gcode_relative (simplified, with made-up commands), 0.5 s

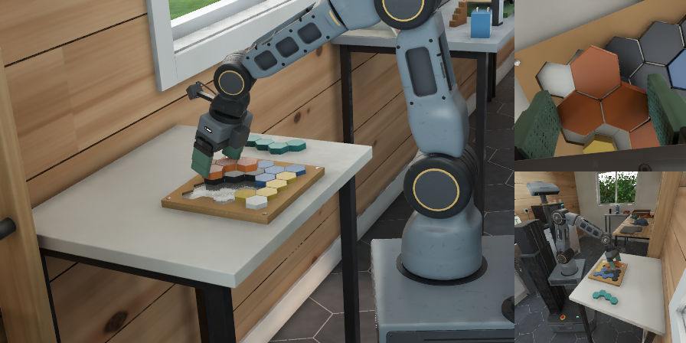R 465 -138 70, 31 -20 -93, -56 -83 -1, 78. Camera 221 1364 654, 10 -92 -37, -99 -8 -7

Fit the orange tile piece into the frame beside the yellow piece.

G91 G1 X-15.7 Y33.9 Z-10.8 A-0.3 B-0.2 C8.3 S68.5
